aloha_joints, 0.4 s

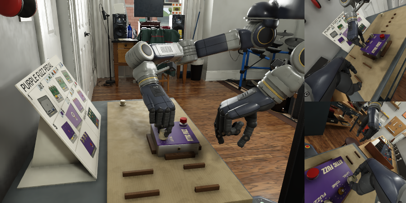R joints 4 77 -73 49 105 -80 -71, 526 69 87, -1 2 -100, -35 94 3, 8, tips 16 31 124, 15 62 125, 7 45 62, -10 43 56, -22 42 51. L joints 83 68 -80 128 67 -73 16, 397 226 131, 3 -1 -100, -91 42 -3, 16, tips 15 -25 124, 15 -69 126, 6 -43 74, -10 -40 66, -21 -39 59. Torso joints 480. Base. Camera 669 680 405, -17 -93 -34, -99 17 1
[1.443, 1.191, -1.402, 2.237, 1.169, -1.281, 0.287, 0.17, 0.015, -0.025, 0.124, 0.015, -0.069, 0.126, 0.006, -0.043, 0.074, -0.010, -0.040, 0.066, -0.021, -0.039, 0.059, 0.076, 1.344, -1.282, 0.849, 1.840, -1.391, -1.240, 0.08, 0.016, 0.031, 0.124, 0.015, 0.062, 0.125, 0.007, 0.045, 0.062, -0.010, 0.043, 0.056, -0.022, 0.042, 0.051, 0.480, 0.000, 0.000, 0.000]

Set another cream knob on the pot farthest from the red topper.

[1.443, 1.191, -1.402, 2.237, 1.168, -1.281, 0.287, 0.17, 0.015, -0.025, 0.124, 0.015, -0.069, 0.125, 0.006, -0.044, 0.073, -0.010, -0.041, 0.066, -0.021, -0.039, 0.059, 0.075, 1.339, -1.283, 0.848, 1.836, -1.386, -1.242, 0.00, 0.016, 0.040, 0.122, 0.017, 0.053, 0.123, 0.007, 0.045, 0.062, -0.011, 0.042, 0.056, -0.022, 0.042, 0.050, 0.480, 0.000, 0.000, 0.000]
